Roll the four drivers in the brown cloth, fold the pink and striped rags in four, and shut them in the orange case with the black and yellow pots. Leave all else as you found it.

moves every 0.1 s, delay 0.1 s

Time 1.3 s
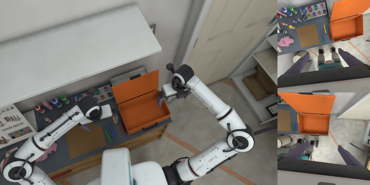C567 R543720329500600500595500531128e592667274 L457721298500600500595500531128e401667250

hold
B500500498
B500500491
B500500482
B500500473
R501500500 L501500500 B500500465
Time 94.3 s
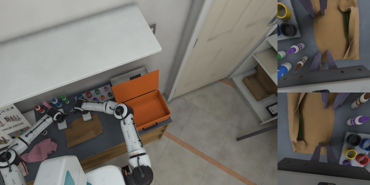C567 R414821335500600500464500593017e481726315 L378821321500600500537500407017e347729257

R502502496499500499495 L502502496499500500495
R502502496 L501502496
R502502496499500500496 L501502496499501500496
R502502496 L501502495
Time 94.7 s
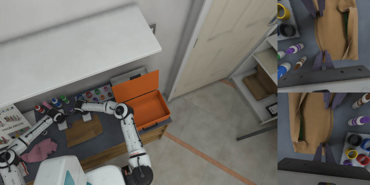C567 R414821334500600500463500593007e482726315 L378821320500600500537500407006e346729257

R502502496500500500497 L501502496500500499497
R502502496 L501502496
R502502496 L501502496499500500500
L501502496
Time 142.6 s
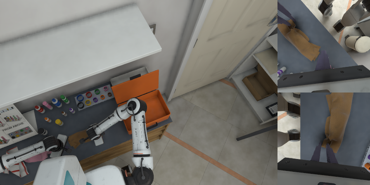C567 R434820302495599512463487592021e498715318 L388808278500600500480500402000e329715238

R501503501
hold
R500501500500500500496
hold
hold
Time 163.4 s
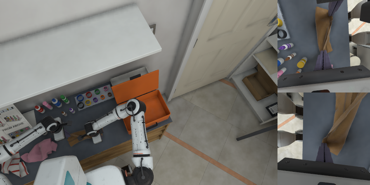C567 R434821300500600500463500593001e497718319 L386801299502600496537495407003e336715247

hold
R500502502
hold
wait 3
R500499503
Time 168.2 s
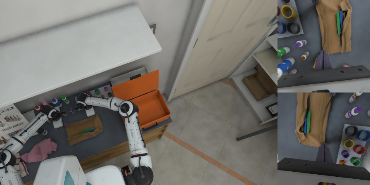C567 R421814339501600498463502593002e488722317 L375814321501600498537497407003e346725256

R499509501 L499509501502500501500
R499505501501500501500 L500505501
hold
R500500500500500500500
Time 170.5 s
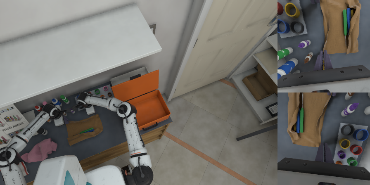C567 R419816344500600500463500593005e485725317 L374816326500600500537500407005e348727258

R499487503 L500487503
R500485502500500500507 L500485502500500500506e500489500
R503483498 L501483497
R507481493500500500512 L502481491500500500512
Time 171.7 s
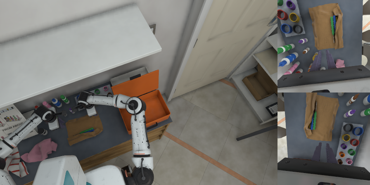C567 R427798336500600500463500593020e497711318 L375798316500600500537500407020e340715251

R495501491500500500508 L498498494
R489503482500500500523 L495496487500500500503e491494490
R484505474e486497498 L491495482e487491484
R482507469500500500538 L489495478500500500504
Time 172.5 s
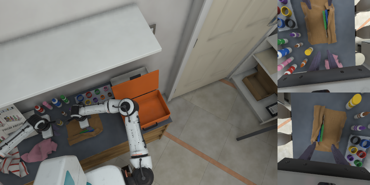C567 R416803317500600500463500593068e488711316 L370796302500600500537500407027e331712241

R486517472e481507496 L490505477
R488518477500500500500e484506496 L492506481
R493517487e488506497 L496505488
R498516496 L500504494500500500503
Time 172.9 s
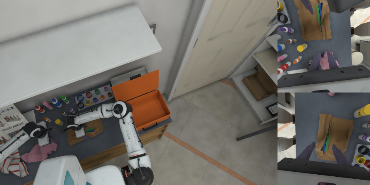C567 R411810306500600500463500593076e480714315 L366798293500600500537500407027e326713232

R500515500 L501503498
R500515500 L501503498
R500514500
R500513500 L500501499
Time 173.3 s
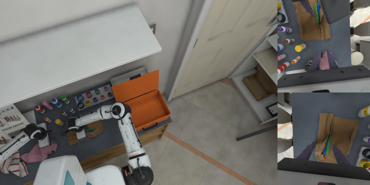C567 R411817306500600500463500593076e478718314 L366799292500600500537500407030e325714231

R500510500
R500507500
hold
R500501500
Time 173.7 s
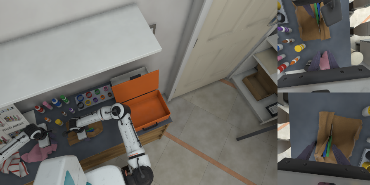C567 R410821306500600500463500593076e478721314 L366799292500600500537500407030e325714231

hold
hold
R500500500500500500497
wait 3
R500500500500500500497
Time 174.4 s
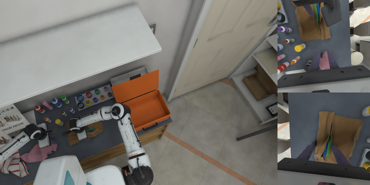C567 R410821306500600500463500593073e478721314 L366799292500600500537500407030e325714231

hold
R501500499500500500497
R501500498
R501500498500500500497
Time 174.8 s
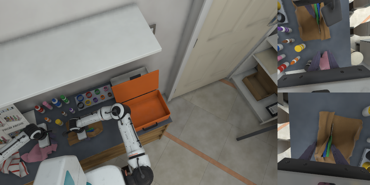C567 R411821305500600500463500593067e478721314 L366799292500600500537500407030e325714231

R500500498
R500500498500500500497
R501500497
R501500497500500500497
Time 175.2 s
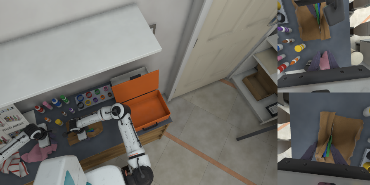C567 R411821305500600500463500593061e478721314 L366799292500600500537500407030e325714231

R501500498
R501500498500500500497
hold
R500500499500500500497
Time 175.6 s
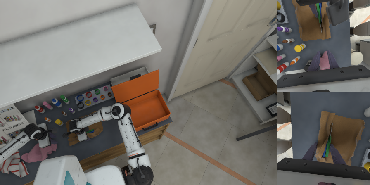C567 R411821303500600500463500593055e478721314 L366799292500600500537500407030e325714231

R500500498
R501500497500500500497
hold
R500500499500500500497
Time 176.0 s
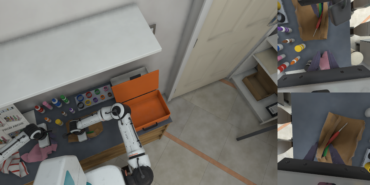C567 R411821303500600500463500593049e478720314 L366799292500600500537500407030e325714231

hold
R500500499500500500497
hold
R500500500500500500497
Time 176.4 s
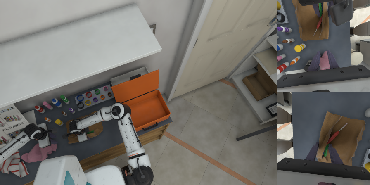C567 R412821302500600500463500593044e478720314 L366799292500600500537500407030e325714231

hold
R500500500499500500497
hold
R501500500500500500500
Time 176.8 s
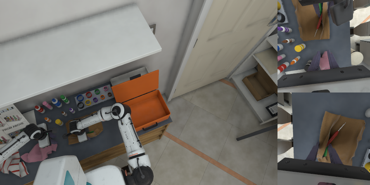C567 R411821302500600500463500593040e478720314 L366799292500600500537500407030e325714231

hold
R500501500
R500502500500500500497
hold
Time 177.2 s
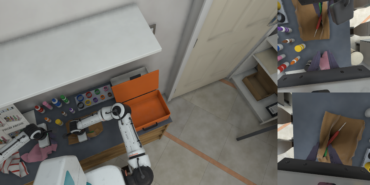C567 R412820303500600500463500593039e478720314 L366799292500600500537500407030e325714231

hold
hold
hold
hold
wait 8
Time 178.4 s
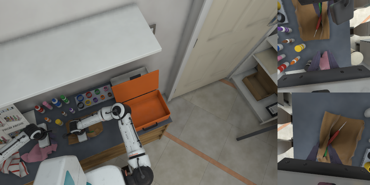C567 R411820303499600500463499593039e478720314 L366799292500600500537500407030e325714231

hold
hold
hold
hold
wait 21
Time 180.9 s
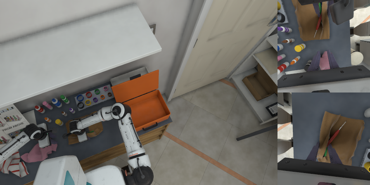C567 R411820303499600501463499593039e478720314 L366799292500600500537500407030e325714231

L505501508501500497494
L510501517502500494500
L515502525503500491500
L518503530504500489500
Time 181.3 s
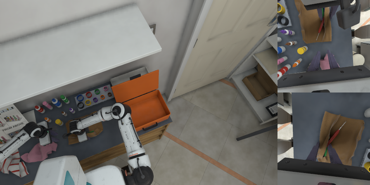C567 R411820303499600501463499593039e478720314 L369799297506600502537500407024e326715232

L518505529504500489494
L518506527505500489500e505511509
L518509524505500489494e504513507
L517512522505500489500e504514506
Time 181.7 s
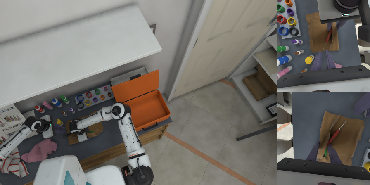C567 R411820303499600501463499593039e478720314 L377802309523597508537499407012e328720237

L517516520504500489496
L515519517504500490500
L510520510503500493497
L506518505503500495500
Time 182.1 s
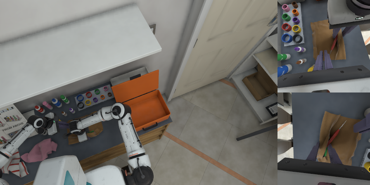C567 R411820303499600501463499593039e478720314 L384809317537592513537499407000e331727240

L503516502
L501515501
L501512500
L500508499
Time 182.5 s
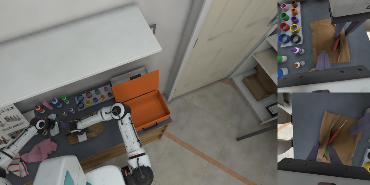C567 R411820303499600501463499593039e478720314 L385816318540590515537500407000e331733240

L500505498
L501502496
L502501492
L503500489
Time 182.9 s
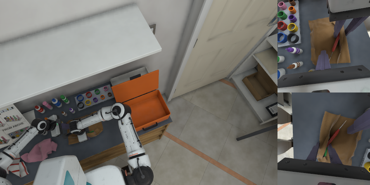C567 R411820303499600501463499593039e478720314 L385818316540590515537500407000e331734240

L504500488
L504500487
L503500487e494496492
L503500488e495495494
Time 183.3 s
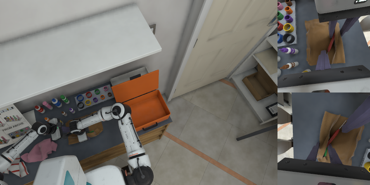C567 R411820303499600501463499593039e478720314 L387818311540590516537500407000e329734237

L503500489
L503500490
L502500491
L502500491
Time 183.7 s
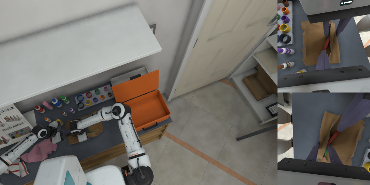C567 R411820303499600501463499593039e478720314 L388818306540590516537500407000e327732234

L502500491
L502501491
L502501492
L502500493
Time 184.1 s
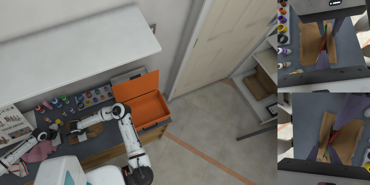C567 R411820303499600501463499593039e478720314 L389818302540590516537500407000e326732232

L501500494
L501500496
hold
hold
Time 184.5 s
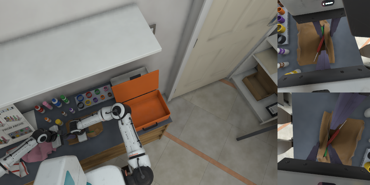C567 R411820303499600501463499593039e478720314 L390818300540590516537500407000e325732230

L500500500
hold
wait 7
R501502499499500499507
hold
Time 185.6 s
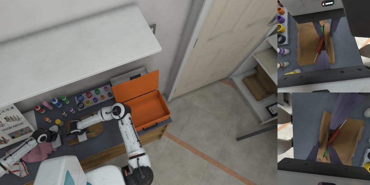C567 R411820303499600500463499593039e478720314 L390818300540590515537500407000e325732230

hold
hold
R500501500500500500500
hold
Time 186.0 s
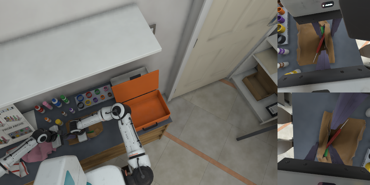C567 R412821302500600500463500593046e478721314 L390818300540590515537500407000e325732230

hold
hold
hold
R500494500 L499496501
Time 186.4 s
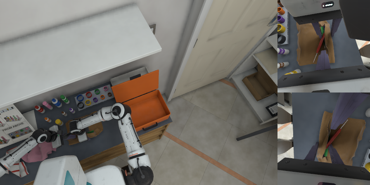C567 R412821302500600500463500593046e478721314 L390818300540590515537500407000e325732230

R500487500 L498492501
R500482500e502487500 L496488501
R500481500e503486500 L494485500
R500482500500501500500e503488500 L491483498
